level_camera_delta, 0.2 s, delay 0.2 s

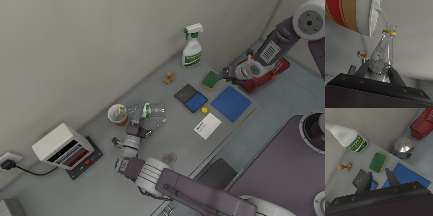R 257 817 540, -26 88 39, 96 27 3, 45. L -118 792 384, 24 -1 97, -4 -100 0, 58. Camera 942, -4 90 43, 100 4 0

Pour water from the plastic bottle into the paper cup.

R500500500 L499497500500500497490
